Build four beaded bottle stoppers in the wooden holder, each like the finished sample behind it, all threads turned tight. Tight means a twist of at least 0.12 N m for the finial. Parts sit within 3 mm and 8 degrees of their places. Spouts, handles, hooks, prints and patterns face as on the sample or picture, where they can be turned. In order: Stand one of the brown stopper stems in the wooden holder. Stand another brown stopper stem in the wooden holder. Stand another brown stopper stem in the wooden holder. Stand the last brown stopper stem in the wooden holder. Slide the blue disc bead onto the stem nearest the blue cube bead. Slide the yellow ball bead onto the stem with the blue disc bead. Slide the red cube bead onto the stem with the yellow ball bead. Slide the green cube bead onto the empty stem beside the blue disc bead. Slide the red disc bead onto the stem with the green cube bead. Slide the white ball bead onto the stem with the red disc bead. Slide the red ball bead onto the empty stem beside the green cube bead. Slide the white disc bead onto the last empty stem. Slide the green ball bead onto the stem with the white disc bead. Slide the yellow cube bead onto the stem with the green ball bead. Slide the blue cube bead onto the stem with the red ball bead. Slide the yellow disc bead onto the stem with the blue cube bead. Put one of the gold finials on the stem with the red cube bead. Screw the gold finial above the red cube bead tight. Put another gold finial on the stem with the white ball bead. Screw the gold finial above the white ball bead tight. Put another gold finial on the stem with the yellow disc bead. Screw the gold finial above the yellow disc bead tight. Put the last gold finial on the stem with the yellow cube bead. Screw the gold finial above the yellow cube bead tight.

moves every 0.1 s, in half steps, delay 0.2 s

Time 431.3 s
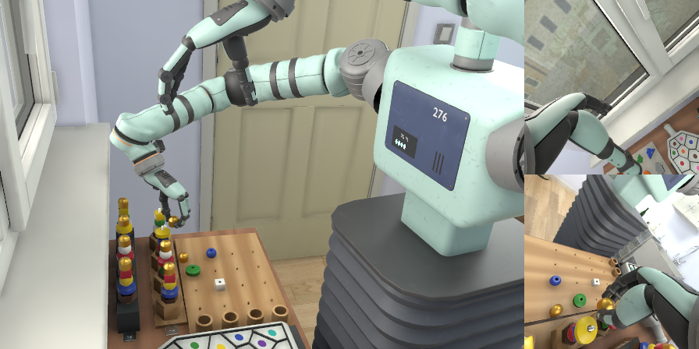C526 R459640470501600499587499451015t513525604i520551605m505553605e492580521 L488543382500600500593500537081t513510603i518411604m503410605e565509339

Rt501508498m499496499
hold
R504498499
Rt500508498i499496499
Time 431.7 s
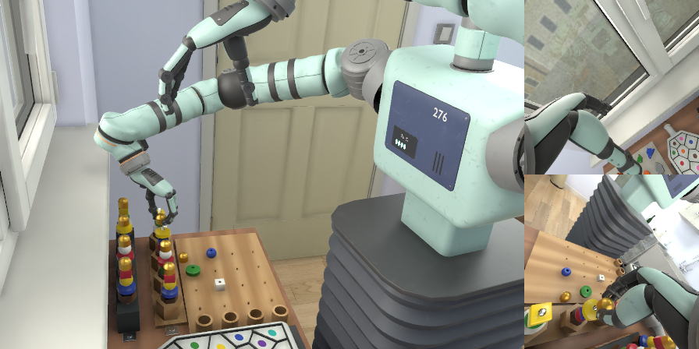C526 R456640471501600500589500455015t513524604i520552605m506553605e491580519 L488543382500600500593500537081t513510603i518411604m503410605e565509339

Rt500507498
Ri500497499m500497499e500512494
Re508530492
Re511544487
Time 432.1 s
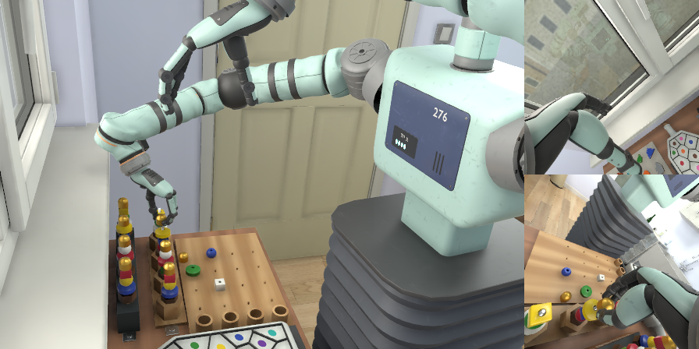C526 R456640471500600500589500454015t513524604i520552605m505553605e491580519 L488543382500600500593500537081t513510603i518411604m503410605e565509339

Rt500508498i499496499m500496498e514546484
Rt500509498e513546480
Re514542475
Re513538471
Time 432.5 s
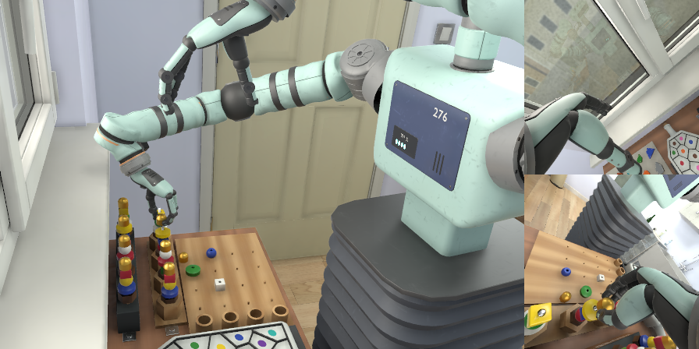C526 R456640471500600500589500454015t513524604i520552605m505553605e494588517 L488543382500600500593500537081t513510603i518411604m503410605e565509339

Re509530474
hold
hold
Rt500507498
